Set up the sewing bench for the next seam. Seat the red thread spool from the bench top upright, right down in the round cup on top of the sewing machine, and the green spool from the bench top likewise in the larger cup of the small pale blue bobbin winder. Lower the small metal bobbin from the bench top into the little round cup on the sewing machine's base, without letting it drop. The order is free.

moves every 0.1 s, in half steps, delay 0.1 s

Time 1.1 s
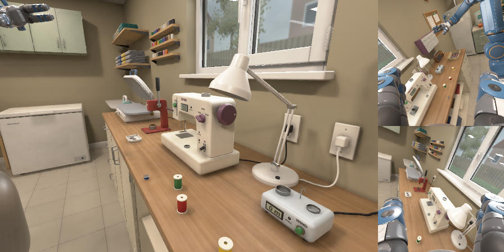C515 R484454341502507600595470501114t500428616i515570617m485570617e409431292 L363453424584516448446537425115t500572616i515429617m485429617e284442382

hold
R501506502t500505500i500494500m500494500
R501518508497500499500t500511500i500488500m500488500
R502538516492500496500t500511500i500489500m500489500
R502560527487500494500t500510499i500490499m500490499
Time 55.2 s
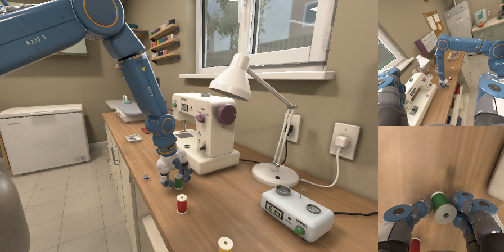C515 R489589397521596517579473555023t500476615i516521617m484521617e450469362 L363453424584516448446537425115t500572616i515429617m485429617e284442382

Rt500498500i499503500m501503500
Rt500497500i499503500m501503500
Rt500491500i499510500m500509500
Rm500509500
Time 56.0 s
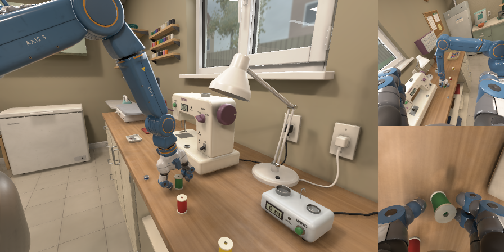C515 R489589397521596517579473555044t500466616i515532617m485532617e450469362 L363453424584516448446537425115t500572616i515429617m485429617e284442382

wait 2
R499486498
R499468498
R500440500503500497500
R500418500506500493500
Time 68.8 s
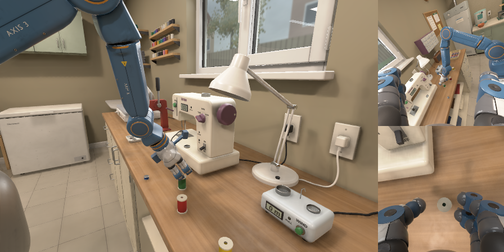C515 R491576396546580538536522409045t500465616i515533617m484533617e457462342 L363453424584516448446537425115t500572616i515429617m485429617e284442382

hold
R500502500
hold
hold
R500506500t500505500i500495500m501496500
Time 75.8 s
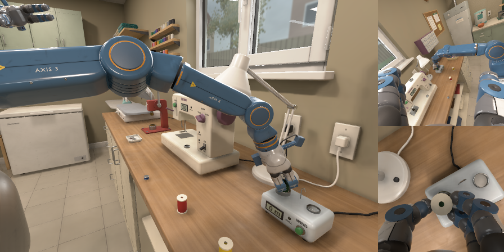C515 R565572369546589510495513401023t500477616i516524618m485521616e468498352 L363453424584516448446537425115t500572616i515429617m485429617e284442382

Rt500498500i500502500m500502500
Rt500497500i500502500m500503500
Rt500496500i500504500m500504500
Rm500503500
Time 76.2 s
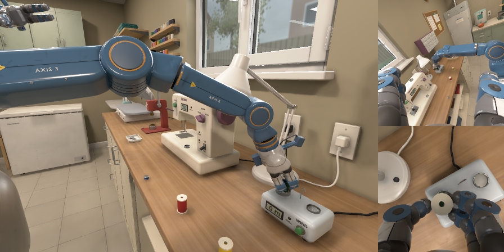C515 R565572369546589510495513401027t500475616i516526618m485523616e468498352 L363453424584516448446537425115t500572616i515429617m485429617e284442382

hold
Rt500498500i499501499m500502500
Rm500502500
Ri499500500m500502501
Rt500499500
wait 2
R492492495t500494500i500505500m499506500
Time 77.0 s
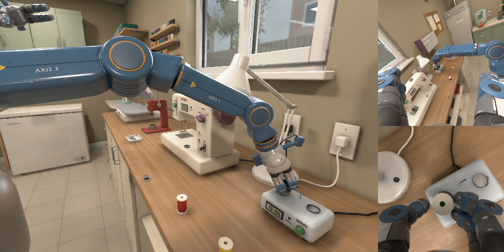C515 R565572369546588510495513401034t500471616i515528618m485527617e468498352 L363453424584516448446537425115t500572616i515429617m485429617e284442382

R479486491
R456486486498492494500
R433490480495484491500m500503500
R418496481491478488500
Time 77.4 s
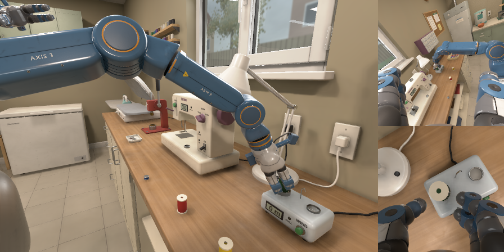C515 R556570366548587511502512401044t500466616i515533618m485533617e463483353 L363453424584516448446537425115t500572616i515429617m485429617e284442382

R413502485490474485500
R415508495490472485500
R420510504487470483500
R427510510487470483500
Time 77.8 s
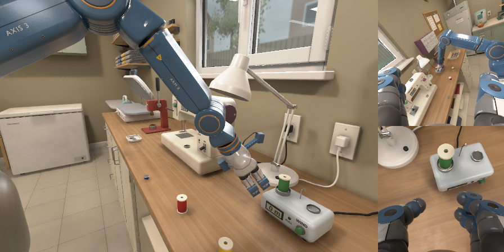C515 R540570365555582515520504402045t500465616i515533618m485533617e460469345 L363453424584516448446537425115t500572616i515429617m485429617e284442382

R430510513489470483500
R430512511490472485500
R428512508492472484500
R427512506491470482500
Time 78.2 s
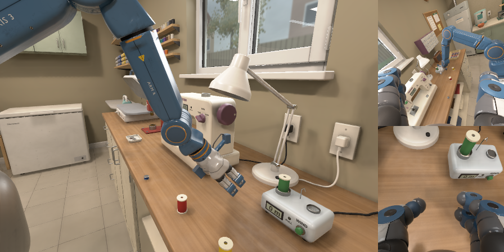C515 R524573368561576521541491409045t500465616i515533618m485533617e460464335 L363453424584516448446537425115t500572616i515429617m485429617e284442382

R425514505489470483500
R420516502490472485500
R415518500492472484500
R422518497493478486500
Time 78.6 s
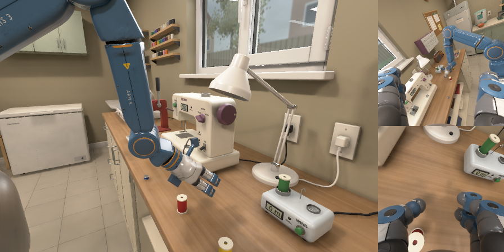C515 R504576369566569531560477423045t500465616i515533618m485533617e461464334 L363453424584516448446537425115t500572616i515429617m485429617e284442382

R435518497495484491500
R456516497497492497500
R475512496
R489508498500500500500
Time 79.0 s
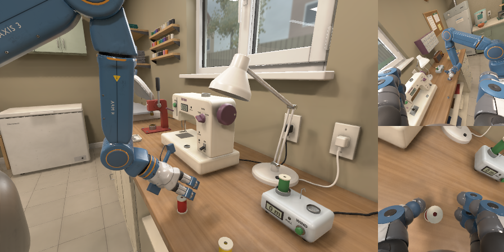C515 R494579368566567534564472429045t500465616i515533618m485533617e462466336 L363453424584516448446537425115t500572616i515429617m485429617e284442382

hold
hold
hold
R502506499t500504500i500494500m500495500
R500514500
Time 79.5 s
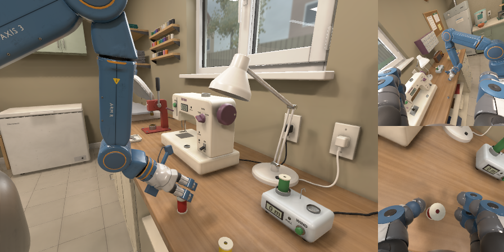C515 R493580368566567534564472429045t500465616i515533618m485533617e463468336 L363453424584516448446537425115t500572616i515429617m485429617e284442382

R499524498t500504500m500495500
R499534498t500504500i500494500m500495500
R502536499t500504500i500494500m500495500
R500532500t500504500i500494500m500495500
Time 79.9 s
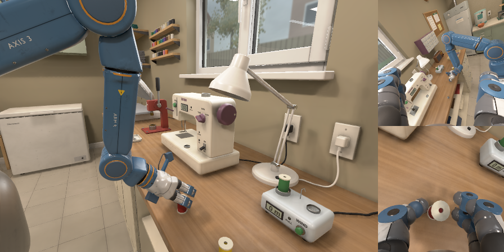C515 R493586368566567534565472429035t500470616i515527618m485528617e465473338 L363453424584516448446537425115t500572616i515429617m485429617e284442382

R499524498t500504500i500494499m500495500
R497516499t500504500i500494499m500495500
R500506500t500504500i500494500m500495500
Rt500504500i500495500m500494500
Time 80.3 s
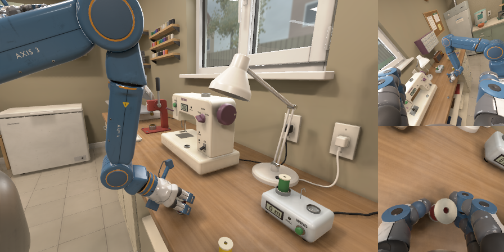C515 R493591368566567534564472429025t500474616i515521617m485523618e467478339 L363453424584516448446537425115t500572616i515429617m485429617e284442382

Rt500501499i500499499m500498499
Rt500503498i500498498m500497498
Rt500506497i500496497m500495497
Rt500507497i500495497m500494497
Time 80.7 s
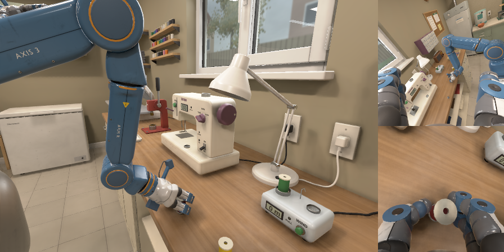C515 R493591368566567534564472429022t500475615i516518617m485521617e467478339 L363453424584516448446537425115t500572616i515429617m485429617e284442382

R500498500
R498488501m500494497
R495472504i499497499
R490448514500498500500
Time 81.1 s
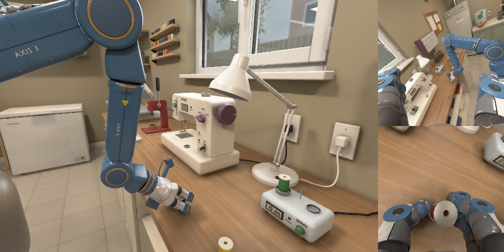C515 R493588369566567534564472429020t500476615i516517616m484521617e466476339 L363453424584516448446537425115t500572616i515429617m485429617e284442382

R486428526501496497500m501494497
R486414537501494497500
R487408545502492499500
R490408553502492499500
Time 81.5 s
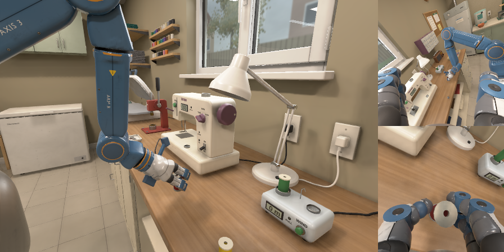C515 R490573375566566537567472431020t500476615i515517616m484521617e460464338 L363453424584516448446537425115t500572616i515429617m485429617e284442382

R493410556501492497500
R497412561501490497500
R500414562501490497500
R503416565502490499500
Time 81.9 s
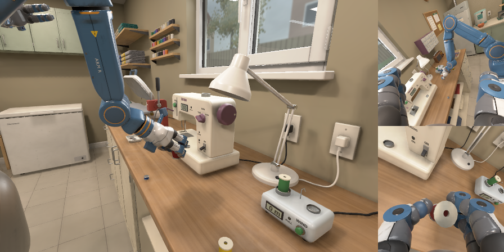C515 R489554388564565542571472435020t500476615i515517616m484521617e448449335 L363453424584516448446537425115t500572616i515429617m485429617e284442382

R506416566502490499500
R510418567503490497500
R513420568503490497500m502494497
R516424571501490497500
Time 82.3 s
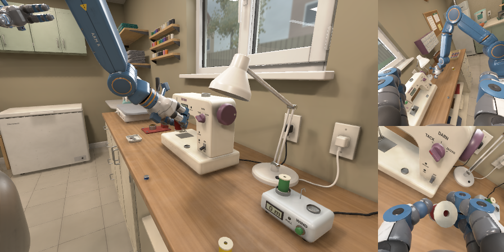C515 R491533404561563548576471441020t500476615i515517616m484521617e438441332 L363453424584516448446537425115t500572616i515429617m485429617e284442382

R517426575501490497500
R522428575503490497500
R524432574501490497500
R529436577501490497500
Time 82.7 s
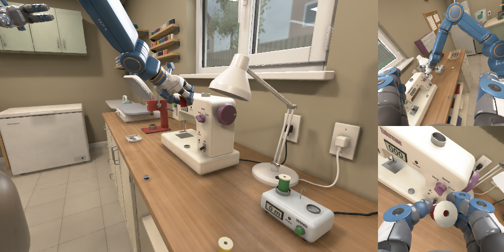C515 R495520419559561553579471446020t500476615i515517616m484521617e435440334 L363453424584516448446537425115t500572616i515429617m485429617e284442382

R533438582503490497500
R538446584501492497500
R544456584501492497500
R552472581502492499500
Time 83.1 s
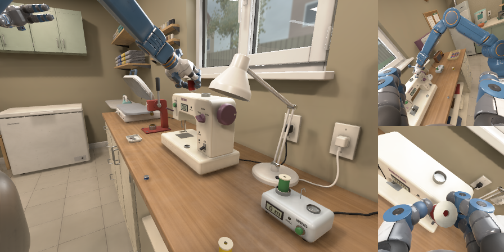C515 R503507437556560557582470451020t500476615i515517616m484521617e435443344 L363453424584516448446537425115t500572616i515429617m485429617e284442382

R557488577502494499500i499498499m503493497
R550512560
R540528543499498498500
R525528523
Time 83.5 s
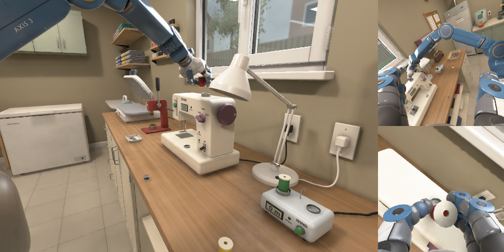C515 R514507452554559559583470454020t500476615i515517616m485521617e445456353 L363453424584516448446537425115t500572616i515429617m485429617e284442382

R512522508
R503512501
hold
R499500498
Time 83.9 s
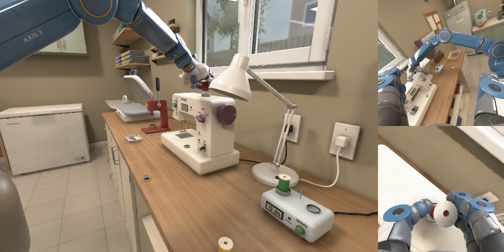C515 R517511454554559560583469454020t500476615i515517616m485521617e448461357 L363453424584516448446537425115t500572616i515429617m485429617e284442382

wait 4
R499498498
hold
hold
hold
R501500504
R504500505497500499500
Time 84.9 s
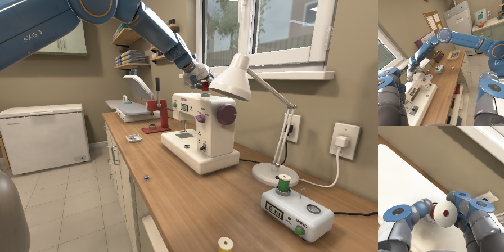C515 R517511454554559560583469454020t500476615i515517616m485521617e448461357 L363453424584516448446537425115t500572616i515429617m485429617e284442382

R503502503
hold
hold
hold
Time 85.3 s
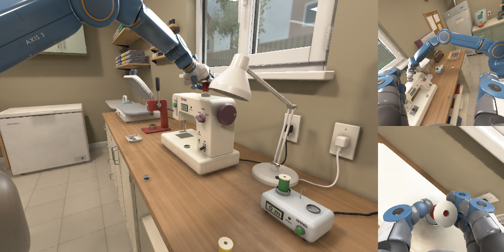C515 R517511455555560559583468455020t500476615i515517616m485521617e448463358 L363453424584516448446537425115t500572616i515429617m485429617e284442382

R500502500
R500506500
R500508500
R499506498
R497504497
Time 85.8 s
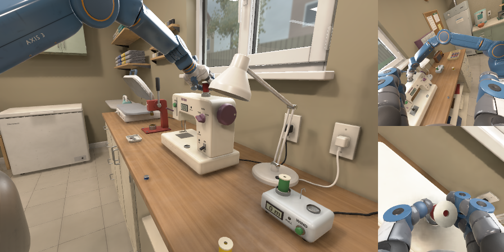C515 R517512455555560559583468455020t500476615i515517616m485521617e449463358 L363453424584516448446537425115t500572616i515429617m485429617e284442382

R497502497498500501500
R497502497497500503500
R499502498496500506500
R502504499490500508500i499499500
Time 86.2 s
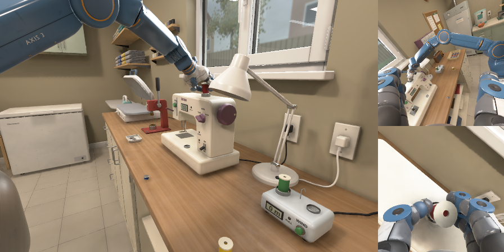C515 R517513455554561558584469455020t500476615i515517616m485522617e449464358 L363453424584516448446537425115t500572616i515429617m485429617e284442382

R503506501486500509500
R503508503487500511500
R505510502487500511500
R503506501492500507500
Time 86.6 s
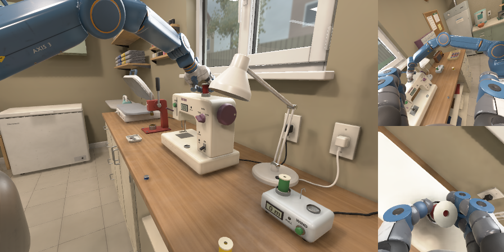C515 R517515455549570552586472458020t500476615i515517617m485522617e451470361 L363453424584516448446537425115t500572616i515429617m485429617e284442382

hold
hold
R499500498m502493498
Rt500499501i499506502m501501501
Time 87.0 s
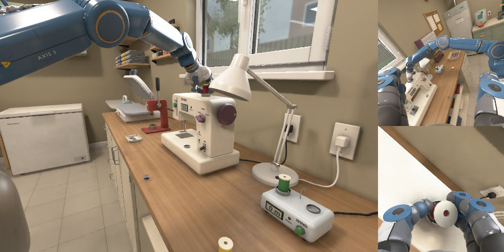C515 R518515455547572550587473459020t500476615i515517617m485522617e452471362 L363453424584516448446537425115t500572616i515429617m485429617e284442382

Rt500482506i499517505m501518505
Rt500467506i500542504m500538503
Rt500462502i500543501m499540501
Rt500465496i501537496
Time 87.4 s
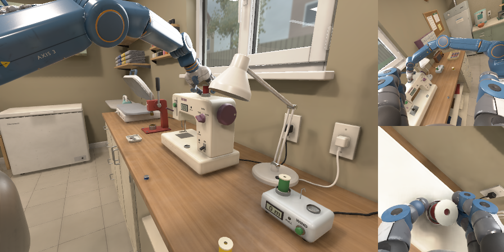C515 R518515455547572551587472458046t500464620i515532622m486535622e452471362 L363453424584516448446537425115t500572616i515429617m485429617e284442382

Ri500522495m500519496
R499510503t500480493i500513496m500512496
Rt500485493
R498506501t500494497i500500499m500502498
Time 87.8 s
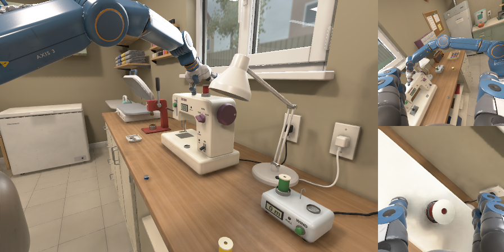C515 R518514455547572551587473458114t500431617i515569618m485567619e452471362 L363453424584516448446537425115t500572616i515429617m485429617e284442382

R496494500t500507500i500493499m500494499
R492480496t500513501i500489499m500490499
R482464485499506503500t500513501i500490499m500490499
R465460470500514506500t500511499i500490499m500490499
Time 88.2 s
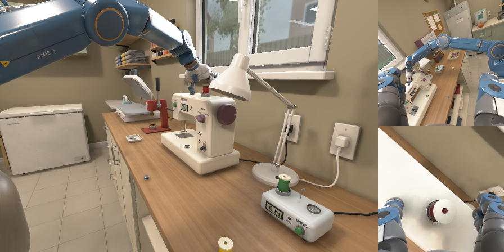C515 R517513455547572550587473458107t500433616i515563618m485563618e451470361 L363453424584516448446537425115t500572616i515429617m485429617e284442382

R445474455502524512500t500510499i500489499m500490499
R428494444502532516500t500511499i500489499m500489499
R422514440501540521500t500512498i500488497m500488497
R420532440500544523500t500512496i500487495m500487495
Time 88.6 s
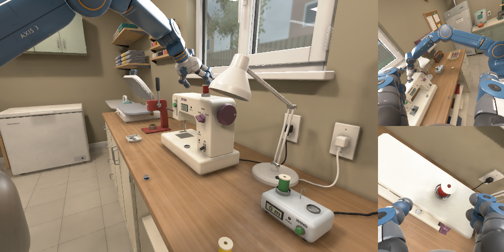C515 R504508445549577542579482441079t500448616i515549617m485549617e443453352 L363453423584516448446537425115t500572616i515429617m485429617e284442382

R421548444501548525500t500513494i500486493m500487493
R425558449501552525500t500513493i500487494m500487494
R431566453500554528500t500508497i500499499m500498499
R435572456500554530500t500502500i500499500m500499500
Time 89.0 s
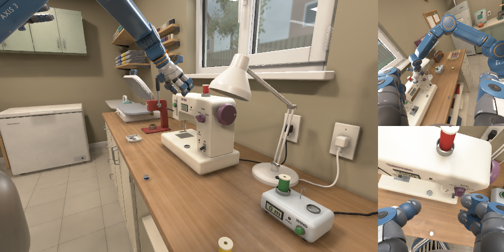C515 R487519433546585525554495416049t500463610i515534610m485535610e437447350 L363453424584516448446537425115t500572616i515429617m485429617e284442382

R440578459502554529500t500500499i500499499m500499499e489502515
R442582460502554529500t500503498i500496498m500497498
R446584465502554529500t500503498m500496498
R451588467502554527500t500503499i500497499m500496499
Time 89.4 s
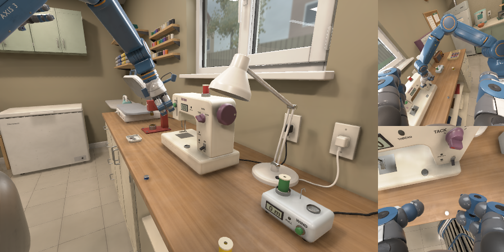C515 R475534425536593512521504402047t500464609i515534610m485534610e436448353 L363453424584516448446537425115t500572616i515429617m485429617e284442382

R456592469502554527500t500502499m500499499
R460594472502552527500t500504498i500497499m500498499
R463596475501548525500t500501500i500499500m500499500
R468598478502544523500t500502500i500498500m500498500
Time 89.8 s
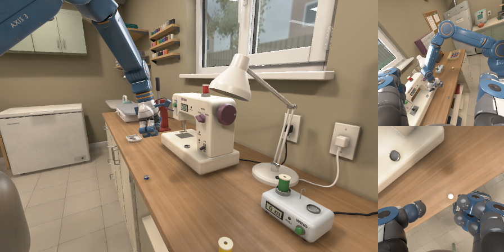C515 R466554419519598502479506402041t500467607i515531609m485531609e438453358 L363453424584516448446537425115t500572616i515429617m485429617e284442382

R473600480501540521500t500500501i500500501m500500501
R478598482503534518500m500500501e540558517
R485586489502524512500e540558511
R490570491501514508500
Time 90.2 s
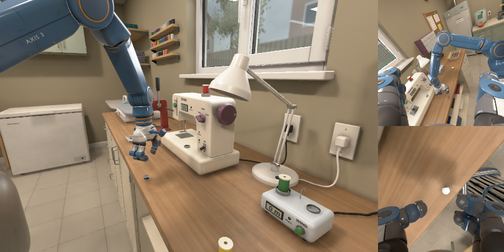C515 R459576414503600500450501413039t500469608i515530609m485531609e445464364 L363453424584516448446537425115t500572616i515429617m485429617e284442382

R492548496
R496528500
R499512498
hold
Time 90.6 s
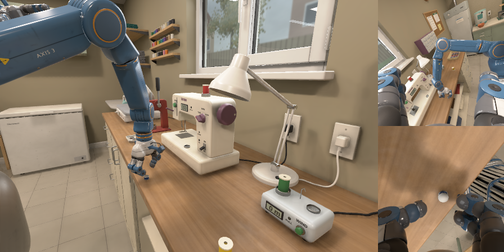C515 R458588414500600500445500417039t500468608i515531610m485531610e449473367 L363453424584516448446537425115t500572616i515429617m485429617e284442382

hold
hold
hold
hold
R500504500t500505500i500495500m500495500
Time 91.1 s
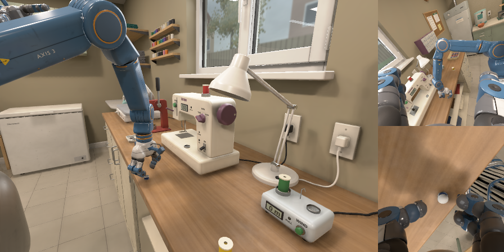C515 R458588413500600500445500417039t500468608i515531610m485531610e449473366 L363453424584516448446537425115t500572616i515429617m485429617e284442382

R499508498
R499516498t500505500i500494500m500495500
R498524501t500501499i500498499m500499499
R498526501t500503499i500497499m500497499
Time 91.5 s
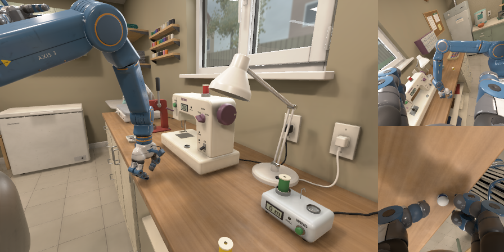C515 R458591413500600500445500417030t500473608i515526610m485527610e449474367 L363453424584516448446537425115t500572616i515429617m485429617e284442382

R500522500t500501500i500499500m500499500
R502516499t500503499i500498499m500498499
R499510498t500504498i500496498m500496498
R499504498t500500501i500499500m500499500
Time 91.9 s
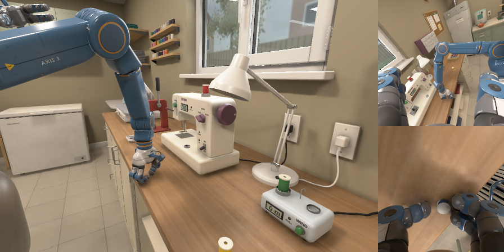C515 R458595413500600500445500417026t500475607i515524609m485524608e449478369 L363453424584516448446537425115t500572616i515429617m485429617e284442382

Rt500499501
Ri500501501
hold
Rt500501501i500498500m500498500
Rt500504501i500496500m500496500
Ri500495500
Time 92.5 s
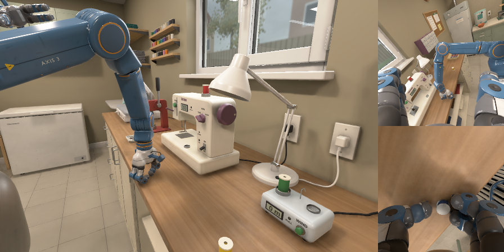C515 R458595413500600500445500417024t500476607i515523609m485523609e449478369 L363453424584516448446537425115t500572616i515429617m485429617e284442382

R499500498t500504500i500495500m500496500
Rt500505500i500495500m500496500
Ri500495500m500496500
Rt500504500i500495500m500495500
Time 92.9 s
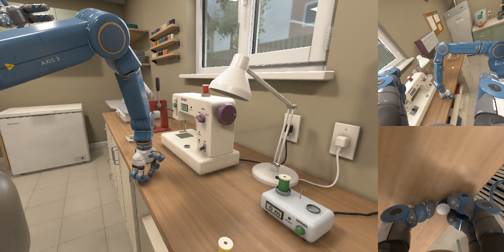C515 R458595413500600500445500417014t500481607i515518609m485519609e449478369 L363453424584516448446537425115t500572616i515429617m485429617e284442382

Rt500504500i500495501m500495500
Rt500499500i500498500m500500499
Rt500501499i500499499m500499499
Rt500502498i499499497m501499498
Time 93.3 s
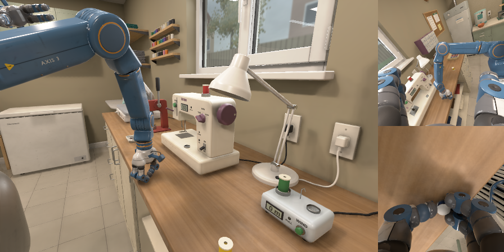C515 R458595413500600500445500417010t500483608i516514610m484517609e449478369 L363453424584516448446537425115t500572616i515429617m485429617e284442382

Rt500502499i499500498m501499499
Ri499499499
R500500500
hold
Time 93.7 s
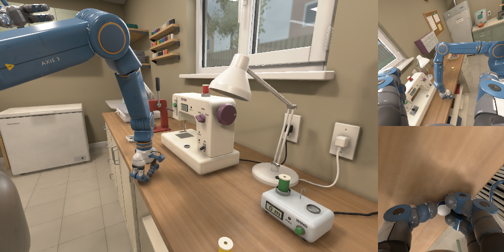C515 R458595413500600500445500417010t500483607i516515609m484517609e449478369 L363453424584516448446537425115t500572616i515429617m485429617e284442382

hold
R500498500
R502494499
R507488506500502500500
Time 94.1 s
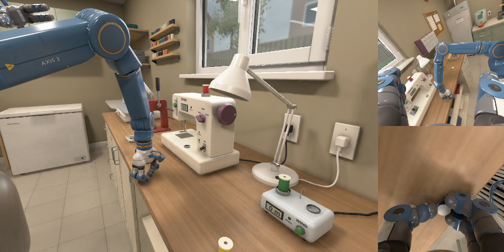C515 R458595413500600500445500417010t500484607i516515609m484517609e449478369 L363453424584516448446537425115t500572616i515429617m485429617e284442382

R514482514502504499500
R531470531507512495500
R545458547510522492500
R551454556511528489500e500496500
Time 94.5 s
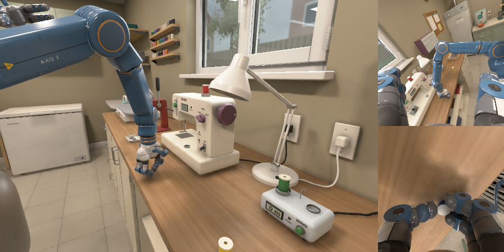C515 R463590418502600503439504421010t500484607i516515609m484517609e450477368 L363453424584516448446537425115t500572616i515429617m485429617e284442382

R551458558513532489500
R549464556515532488500
R544468556514532486500
R544470556514534486500
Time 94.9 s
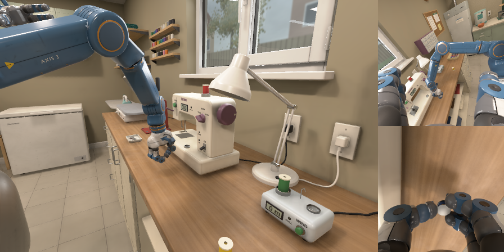C515 R474581431512599511423516438010t500484607i516515609m484517609e449476370 L363453424584516448446537425115t500572616i515429617m485429617e284442382

R544470560515534488500
R550472560515532488500e493530522
R560474557513532489500
R562482547511526489500i498498499m502498499
